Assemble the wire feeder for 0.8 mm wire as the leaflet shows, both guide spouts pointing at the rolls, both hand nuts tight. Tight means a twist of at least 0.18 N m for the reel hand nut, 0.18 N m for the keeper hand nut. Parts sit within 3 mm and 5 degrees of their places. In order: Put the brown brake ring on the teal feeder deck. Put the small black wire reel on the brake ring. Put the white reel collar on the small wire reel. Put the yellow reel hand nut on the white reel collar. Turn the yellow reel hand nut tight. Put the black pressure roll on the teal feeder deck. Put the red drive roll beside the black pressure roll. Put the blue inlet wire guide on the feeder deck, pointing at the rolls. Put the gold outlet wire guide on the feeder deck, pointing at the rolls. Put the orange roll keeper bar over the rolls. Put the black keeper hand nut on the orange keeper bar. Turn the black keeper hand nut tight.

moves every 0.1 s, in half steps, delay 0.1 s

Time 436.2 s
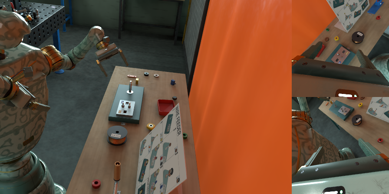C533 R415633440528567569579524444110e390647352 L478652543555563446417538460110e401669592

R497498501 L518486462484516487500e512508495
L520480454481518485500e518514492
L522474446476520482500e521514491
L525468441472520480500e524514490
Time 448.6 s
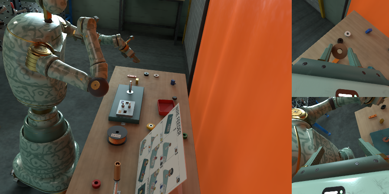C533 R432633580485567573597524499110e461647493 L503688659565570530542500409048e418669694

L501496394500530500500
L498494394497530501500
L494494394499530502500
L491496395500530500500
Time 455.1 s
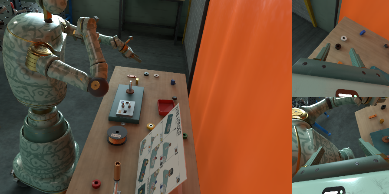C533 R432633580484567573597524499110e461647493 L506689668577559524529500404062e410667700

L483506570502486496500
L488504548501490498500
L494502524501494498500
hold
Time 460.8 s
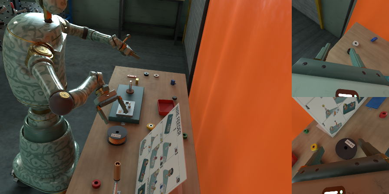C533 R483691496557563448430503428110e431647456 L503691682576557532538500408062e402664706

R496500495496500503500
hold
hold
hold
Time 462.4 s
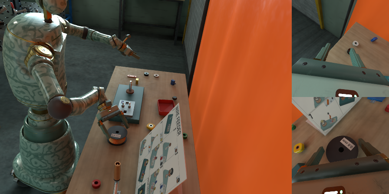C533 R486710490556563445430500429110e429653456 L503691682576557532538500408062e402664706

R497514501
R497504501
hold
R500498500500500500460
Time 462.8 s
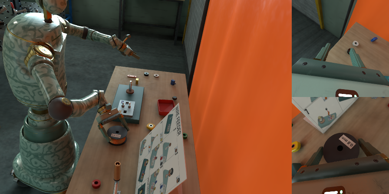C533 R486713490556563446430500428110e429654457 L503690682576557532538500408062e402664706

R500498500500500500460
R500498500500500500460
R500500500500500500490
R500500500500500500490
R500500500500500500490
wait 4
R493476505
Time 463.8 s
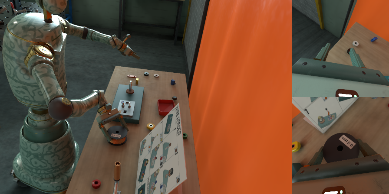C533 R486713490556563446430500428099e429654457 L503691682576557532538500408062e402664706

R486452513
R486422526499496497500e506476497
R485402544499492497500
R498406563499482497500
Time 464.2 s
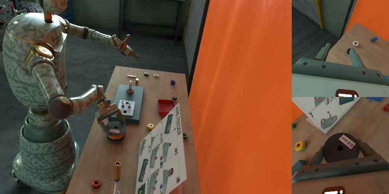C533 R483705493556564447431499427099e429652456 L503691682576557532538500408062e402664706

R512424579499472497500
R524448586499466497500
R529466586499464497500
R530476584500462496500
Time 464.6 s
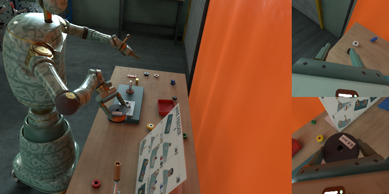C533 R485691508565564458446499416099e436650461 L503691682576557532538500408062e402664706

R528478583500462496500
R522480580499462497500
R515480581499462497500
R508482582501462498500e523494524
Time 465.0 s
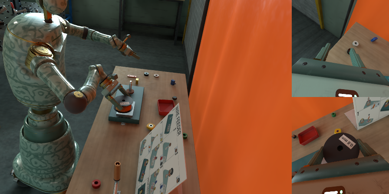C533 R491688526574563478472500404099e442652467 L503691682576557532538500408062e402664706

R504482582501462498500e522494523
R496480582499462497500e522496523
R490480581499462497500e521498525
R484480580501462498500e519498524
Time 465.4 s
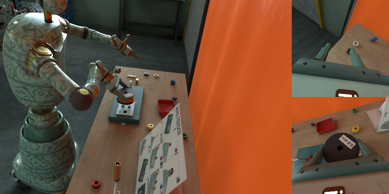C533 R493686544578563500500500400099e447651472 L503691682576557532538500408062e402664706

R479480582501462498500e519498524
R477480581502462496500e518494526
R476482578502464496500
R477484567501470498500
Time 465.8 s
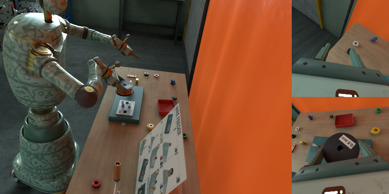C533 R489684562575563522528500404099e451651478 L503691682576557532538500408062e402664706

R482484554501476498500
R487484536501482498500
R491488520501488498500
R495490509
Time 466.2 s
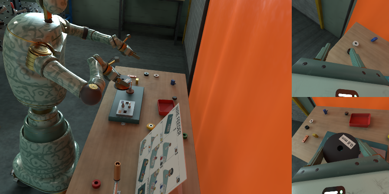C533 R486682574569563536545501411099e454651482 L503691682576557532538500408062e402664706

hold
hold
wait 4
R496492500
hold
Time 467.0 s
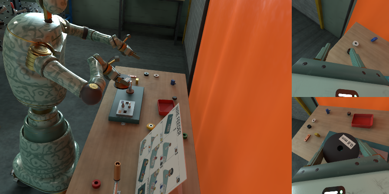C533 R485682575569562537547501412099e455651483 L503691682576557532538500408062e402664706

hold
R496494498
hold
R497494501
R506494515
R516494529
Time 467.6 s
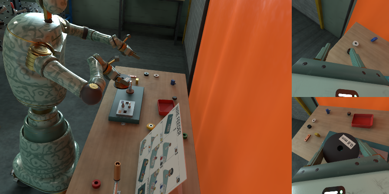C533 R485682575569562537547501412099e455651483 L503691682576557532538500408062e402664706

R518494537
R518494537
R518494537
R520494538498500499500
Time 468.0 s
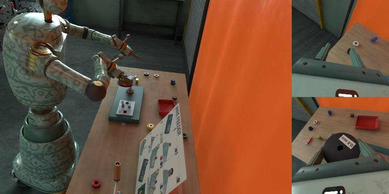C533 R491682583569563537547501412099e458651490 L503691682576557532538500408062e402664706

R519494540
R518496537
R514502528
R509508521
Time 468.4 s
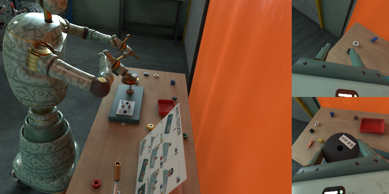C533 R496683592569563537547500412099e462652499 L503691682576557532538500408062e402664706

R501514510
R497518501
R495520497
R496522498
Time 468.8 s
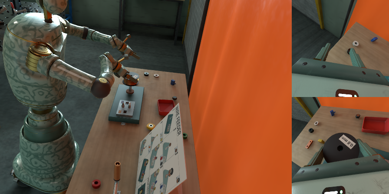C533 R497688594569563537547500412099e462654502 L503691682576557532538500408062e402664706

R496528498
R496536498
R496540498
R496536500
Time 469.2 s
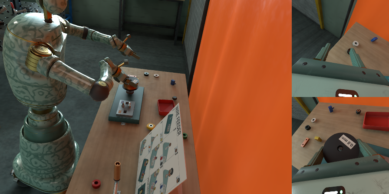C533 R497696594569563537547500412099e460658502 L503691682576557532538500408062e402664706

R496526500
R495514497
R495504497
hold
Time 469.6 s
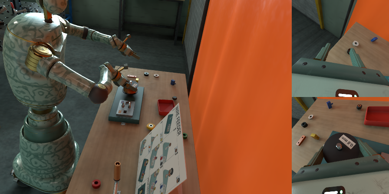C533 R497702594569563537547500412099e459662502 L503691682576557532538500408062e402664706

hold
R496500500500500500511
hold
hold
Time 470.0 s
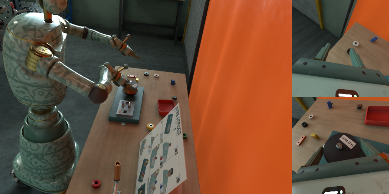C533 R497702594569563537547500412110e459662502 L503691682576557532538500408062e402664706

hold
R501488498
R499466497
R501442494
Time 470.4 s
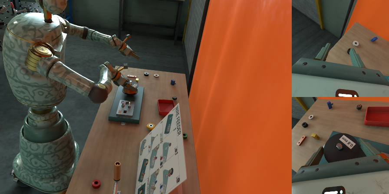C533 R497700594569563537547500412110e459662502 L503691682576557532538500408062e402664706

R504422484500504500500
R512422465500508500493
R523440437501514498500
R531464417501520498494
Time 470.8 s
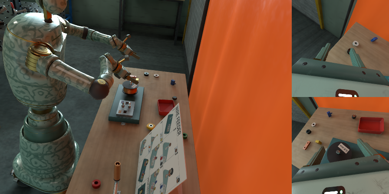C533 R499685588570562534543500410103e461654499 L503691682576557532538500408062e402664706

R533488406501522498500
R534504403502522496494
R534510403502522496500
R534512403499522497494 L507502495
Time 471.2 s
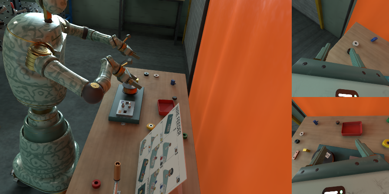C533 R506683567576561523528501404091e456651485 L503691682576557532538500408062e402664706

R534512403499522497500 L524510486499498502500
R535510401500522496495 L543520475498498504500
R534512400501524498500 L559528466498496504500
R533512402501524498494 L568534462498496504500
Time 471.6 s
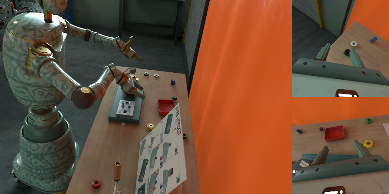C533 R514686545580559510512500401080e448651473 L510694678575558532539500408062e407667702

R532510403499522497500e472488464 L572534459497496505500
R531510405499522497494e473488470 L571534457497496505500
R531510410500520496500e475492475 L568532459498496504500
R525508425499516497500 L557526467498496504500
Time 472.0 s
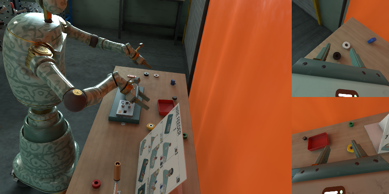C533 R521689524582558496495500400068e442649465 L526702669571562534542500409062e422671688

R517506443498512499500 L542520477
R509502466501508498500 L524510486
R502500488501504498500 L507502495500500500500
R498498499500502500497
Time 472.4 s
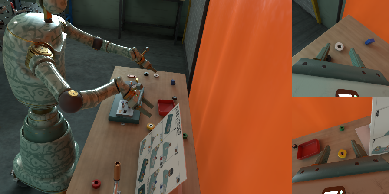C533 R525690514582557489487501401068e438648462 L534705664570563534544500410062e430671678

R499498502498500499497
L500500500
R498498499500500500500
R498498499
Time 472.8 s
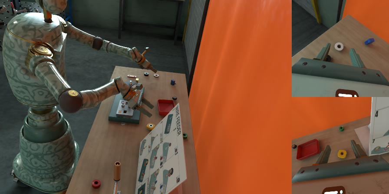C533 R525690514582556489486500401065e438648462 L534705664570563534544500410062e430671678

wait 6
L499498502
hold
hold
hold
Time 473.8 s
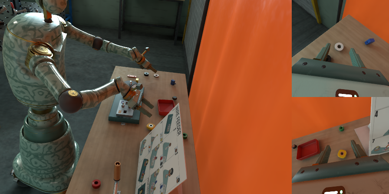C533 R525690514582556489486500401065e438648462 L534705665570563534544501410062e430671678

L512512507
L525526513
L534538516
L536544517498500499500
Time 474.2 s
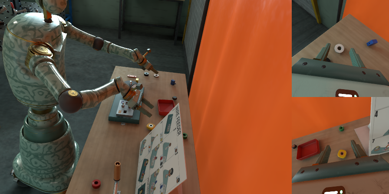C533 R525690514582556489486500401065e438648462 L538709667570563534544501410062e432671676

L523542512
L509534505
L500518500
L498504499
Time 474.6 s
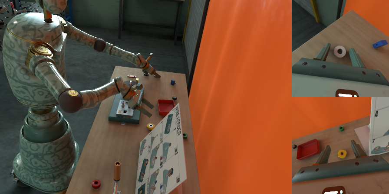C533 R525690514582556489486500401065e438648462 L542718669570563534544500410062e435671670

hold
L500498500500500500460
L500500500500500500460
L500500500500500500460
L498500499500500500490
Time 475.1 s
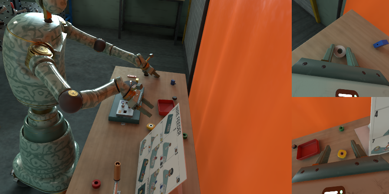C533 R525690514582556489486500401065e438648462 L542718669570563534544500410037e435671670

L498500499500500500490
L499500502500500500490
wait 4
L488488480500506500500
L475476457500514500500
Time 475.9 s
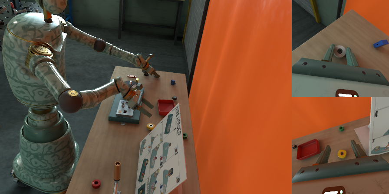C533 R525690514582556489486500401065e438648462 L542718668570563534543500410037e435671670

L463464439500520500500
L455456423500524500500
L453454415500526500500
L452454413500528500500
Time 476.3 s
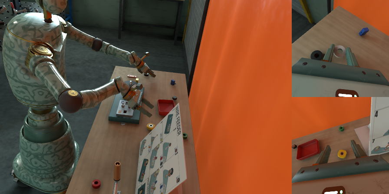C533 R525690514582556489486500401065e438648462 L533710653574563522528500404037e430673677

L450454412498528499500
L449454413497528501500
L449452413499528502500
L448452411500528500500
